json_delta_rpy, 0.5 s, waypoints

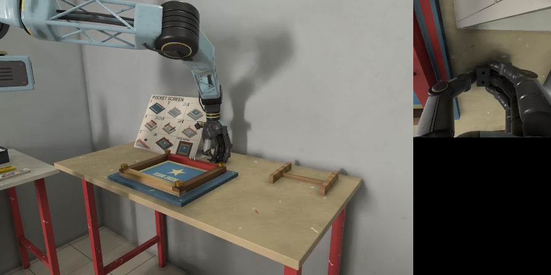R 817 104 24, 7 0 -100, 94 33 6, 23, tips 0 -22 174, 30 22 178, 0 24 178, -30 20 177. Camera 168 -948 433, 48 84 -25, 86 -50 -2

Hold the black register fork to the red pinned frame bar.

{"arm": {"position": {"x": -0.2, "y": 0.2, "z": -0.4}, "grip": 0.24, "thumb": {"thumb_x": 0.0, "thumb_y": -8.8, "thumb_z": 1.0}, "index": {"index_x": 0.0, "index_y": 8.5, "index_z": 0.2}, "middle": {"middle_x": 0.0, "middle_y": 7.5, "middle_z": 0.1}, "ring": {"ring_x": 0.0, "ring_y": 9.3, "ring_z": 0.2}}}
